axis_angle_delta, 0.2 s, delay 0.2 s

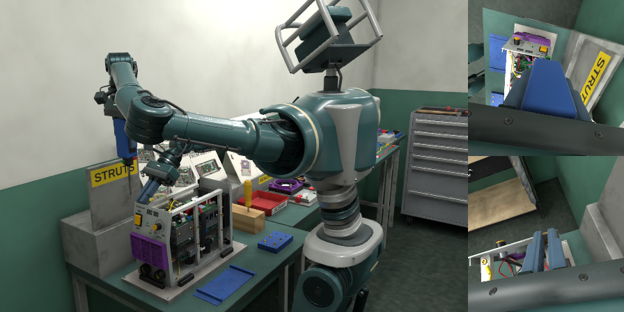R 462 315 1057, 6 76 -65, 100 -9 0, 8. L 463 352 1235, 0 0 -100, 100 2 0, 43. Base. Camera -421 1026 1480, 59 -77 -26, -80 -60 -2

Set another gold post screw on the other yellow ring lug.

right position: 0.0 -0.1 0.2; rotation: 0.82 -0.30 0.48 0.9; gripper: 0.0
left position: -0.1 -0.1 0.2; rotation: 0.49 -0.87 -0.03 0.1; gripper: 3.3
base: 0.0 0.0 0.0
